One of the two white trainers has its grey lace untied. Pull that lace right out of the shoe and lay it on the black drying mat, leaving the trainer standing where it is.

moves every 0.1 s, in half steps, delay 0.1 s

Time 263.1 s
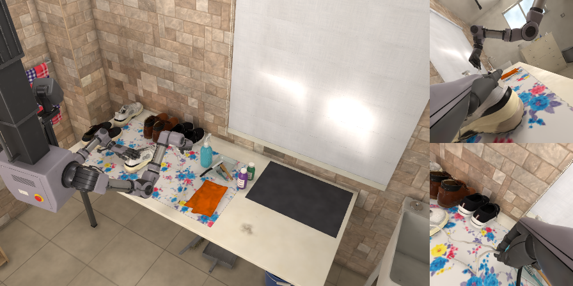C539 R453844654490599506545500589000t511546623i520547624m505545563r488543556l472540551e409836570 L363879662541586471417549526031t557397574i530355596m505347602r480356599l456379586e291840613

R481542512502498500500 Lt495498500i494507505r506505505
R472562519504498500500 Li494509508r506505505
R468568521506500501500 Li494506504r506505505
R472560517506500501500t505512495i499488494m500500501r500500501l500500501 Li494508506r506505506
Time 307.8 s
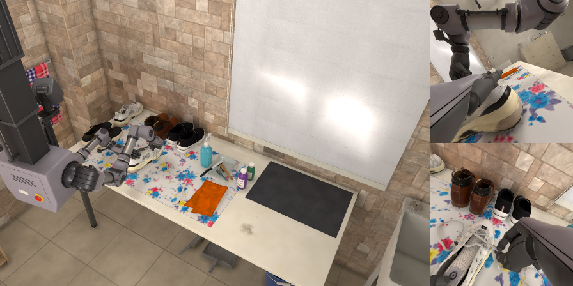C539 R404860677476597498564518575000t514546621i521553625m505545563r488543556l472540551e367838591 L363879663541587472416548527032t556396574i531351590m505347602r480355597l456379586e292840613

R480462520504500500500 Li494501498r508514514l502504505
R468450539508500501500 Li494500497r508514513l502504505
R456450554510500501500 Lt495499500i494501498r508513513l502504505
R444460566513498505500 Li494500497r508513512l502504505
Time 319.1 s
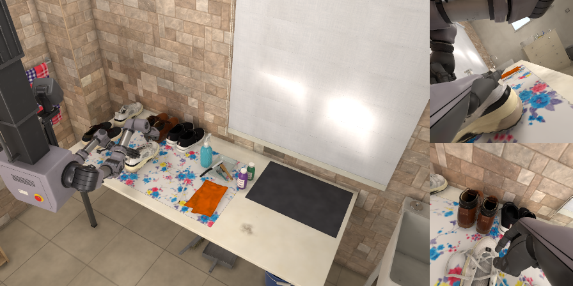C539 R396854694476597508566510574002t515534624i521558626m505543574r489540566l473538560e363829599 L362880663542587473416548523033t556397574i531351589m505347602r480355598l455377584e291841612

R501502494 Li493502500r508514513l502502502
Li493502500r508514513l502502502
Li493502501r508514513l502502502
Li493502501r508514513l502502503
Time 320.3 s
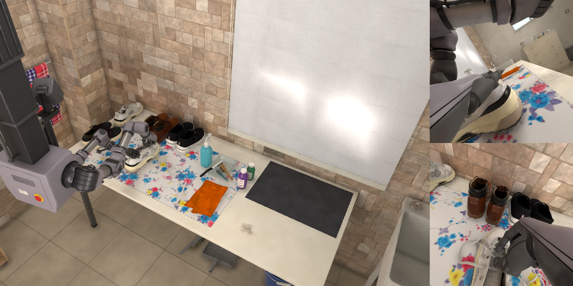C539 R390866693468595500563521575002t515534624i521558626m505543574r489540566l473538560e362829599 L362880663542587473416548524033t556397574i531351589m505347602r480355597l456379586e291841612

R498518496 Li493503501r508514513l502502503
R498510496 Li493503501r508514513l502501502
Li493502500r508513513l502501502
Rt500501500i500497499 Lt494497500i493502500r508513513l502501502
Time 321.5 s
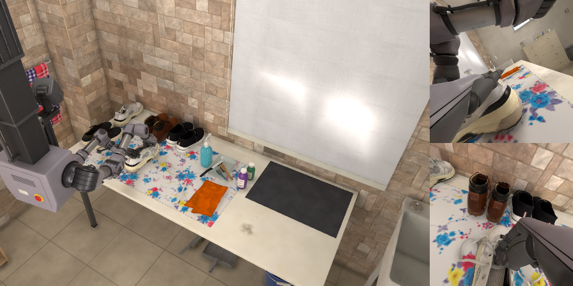C539 R390868693469595500563520575000t515539625i521551626m505543574r489540566l473538560e362830598 L362879664542587473416548524032t556396574i531351590m505347602r480356598l456377585e291841612

Rt501506498i500496499 Li493502500r508513512l502504504
Rt501509497i499491497m500500498r500500498l500500498 Li493502500r508513512l502503503
R498504496t501510496i499489496m500500497r500500497 Lt498500500i493502500r508513513l502501502
Rm500500497l500500497 Lt499500501i493502500r508513513l502501502
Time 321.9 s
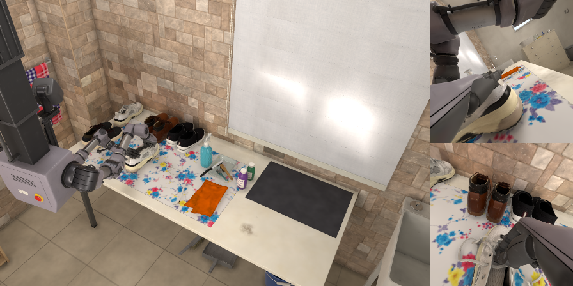C539 R390868693469595500563520575000t515542625i521550626m505543573r489540565l473538559e362830598 L362879663542587473416548524033t556397574i531351590m505347602r480356597l456379586e291841612

Rm500500497r500500497 Lt500500501i493502500r508513513l502501502
Rm500500497r500500497l500500498 Lt494498501i493502500r508513513l502502502
Rm500500497l500500498 Lt498499500i493502500r508513513l502502502
Rm500500497r500500497l500500498 Lt495498500i493502500r508513513l502502502
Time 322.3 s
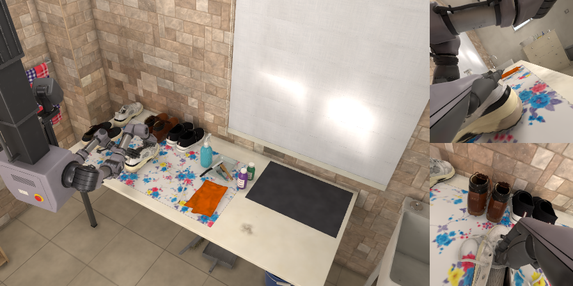C539 R390868693469595500563521575000t514542625i521550625m505543569r489540561l473538556e362830598 L362880663542587473416548524033t556397575i531351590m505347602r480355597l456379586e291841612

Rm500500497l500500498 Li493502500r508513513l502502502
Rm500500497r500501497l500501498 Li493502500r508513513l502502503
Rm500500497l500501498 Lt495498499i493502500r508513513l502502503
Rm500501498 Li493502501r508513513l502502503
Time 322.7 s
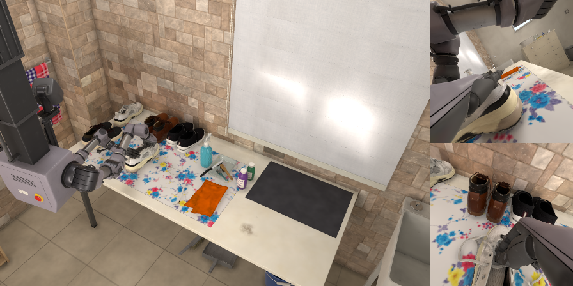C539 R390868693469595500563520575000t514542625i521550625m505544566r488541558l473538553e362830598 L362880663542587472416548524033t556397575i531351589m505347602r480355597l456379586e291841612

R496494498500496502500r500501499l500501499 Li493502501r508513513l502501502
R494478501502492504500 Li493502501r508513513l502501502
R493466505503488506500l500501499 Li493503501r508513513l502501502
R489462507503488506500t502510496r500501500 Lt495499501i493503501r508513513l502502502
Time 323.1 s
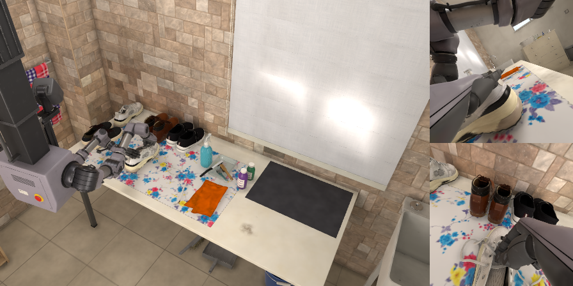C539 R389865694467594500560521577000t514542625i521550625m505544564r488542557l472539552e362829599 L362880663542587472416548524032t556396574i531351589m505347602r480355597l456378585e291841612

R491470507504490504500t501509497m500500499 Li493503501r508513513l502502503
R494486499t502509497 Li493503501r508513512l502502503
R498498496500498502500 Li493503501r508513512l502501502
R498502496 Li493502501r508513512l502502503
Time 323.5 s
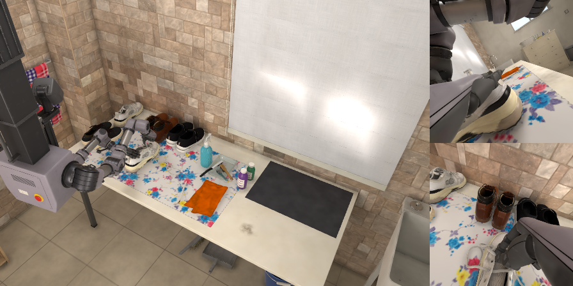C539 R388860695465594500554521581000t514542624i521549625m505544563r488543557l472540551e363827600 L362879664542587472416548524033t556397574i531351590m505347602r480355598l456377585e291841612

Li493502500r508513512l502502502
Li493502500r508513512l502502502
Li493502500r508513512l502502502
Li493502500r508514513l502501502
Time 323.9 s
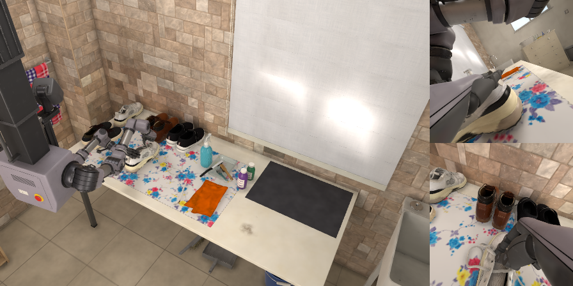C539 R388860696464593499554521581000t514542624i521549625m505544563r488543557l472540551e364826601 L362880663542587472416548524033t556397575i531351589m505347602r480355597l456378585e291841612

R494494497500498500500 Li493502500r508514513l502502503
R483468504504494500500 Li493502500r508514514l502502503
R475444511508488503500 Li493502500r508514514l502502503
R472434515508486503500 Li493502500r508514514l502502502
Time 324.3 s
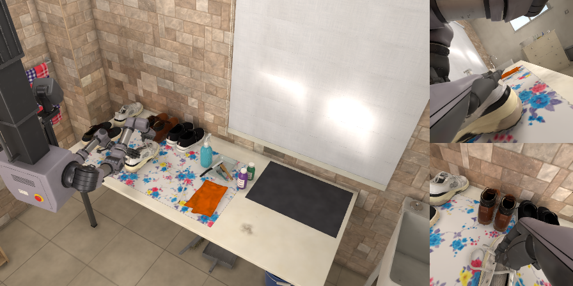C539 R386855697464593500552520583000t514542624i521549625m505544563r488543557l472540551e363826601 L362879663542587472416548524033t556397575i531351589m505347602r480355597l456378585e291841612

R472430515508486503500 Li493502500r508514513l502502502
R470430513510488503500t502511497i499490496 Lt495498499i493502500r508514513l502502502
R471432511512488501500t502513496i499488495 Li493502500r508514513l502502503
R471434509514488502500t502514495i499487494r500500499 Li493502500r508514513l502502503
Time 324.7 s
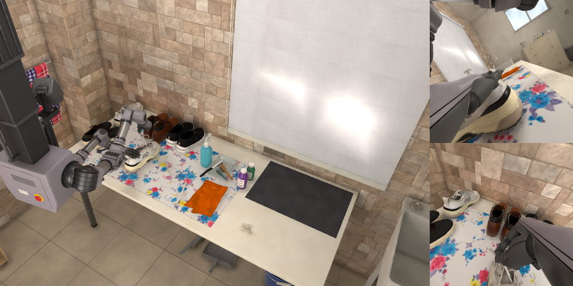C539 R379839701462592504542513590000t514543625i521550625m505544563r488543557l472540551e362819605 L362880663542587472416548524032t556396574i531351589m505347602r480355597l456379586e291841612

R471430511514488502500t503516494i499484493 Lt494498500i493502501r508514513l502502503
R471432511514490502500t503517493i498483492 Li493502501r508514513l502501502
R473440509512492501500t504513495i499486494m500501499l500501499 Li493502501r508513513l502501502
R484468502508494501500t504508498i499492497 Li493502501r508513513l502501502
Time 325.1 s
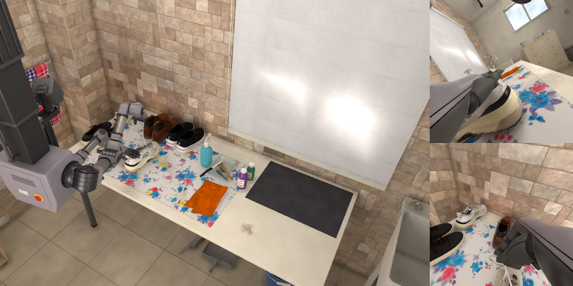C539 R374824704461592511535504593000t511543624i520548625m505545563r488543556l472540551e360815607 L362880663542587472416548524032t556396574i531351589m505347602r480355597l456378585e291841612

Lt496499501i493502501r508513513l502502502
R500502496t505510497i499491497m500500501 Li493503501r508514513l502502502
Rt505513496i499489495 Li493503501r508514513l502502503
Rt506515495i499486494 Li493503501r508514513l502501502
